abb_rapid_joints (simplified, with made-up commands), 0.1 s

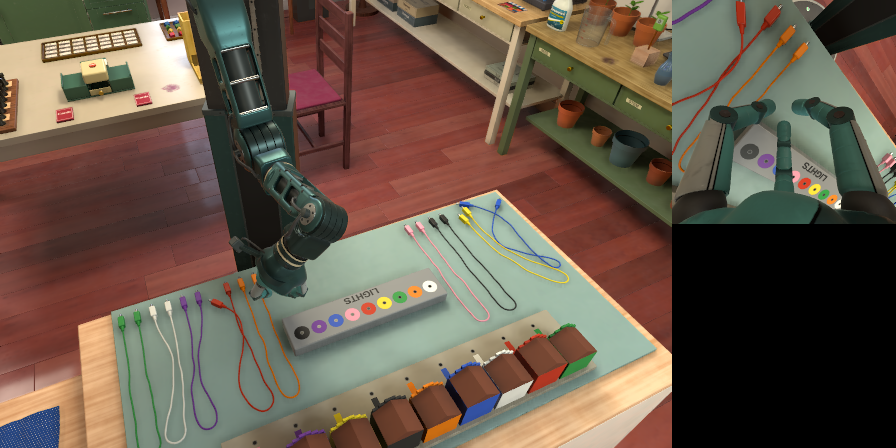R joints -31 22 78 -42 -110 -119, 412 121 940, -33 -19 -92, -63 77 7, 23, tips 0 -20 152, 17 10 153, -17 10 153. Torso joints 812. Base. Camera 1017 252 1708, -72 -1 -70, -2 100 0
MoveAbsJ [-31.0,22.3,78.4,-41.7,-109.7,-118.6], v10, fine, tool0;
g_MoveTo 23.2;
Set_thumb [0.0,-20.5,152.4];
Set_index [17.0,9.8,152.6];
Set_middle [-17.0,9.8,152.6];
Set_torso [812.4];
Set_base [0.0,0.0,0.0];

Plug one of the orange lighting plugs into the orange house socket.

MoveAbsJ [-27.8,23.6,70.6,-38.2,-108.7,-129.3], v400, fine, tool0;
g_MoveTo 23.3;
Set_thumb [0.0,-20.6,152.1];
Set_index [17.3,9.8,152.7];
Set_middle [-17.4,9.8,152.7];
Set_base [0.1,0.0,0.0];
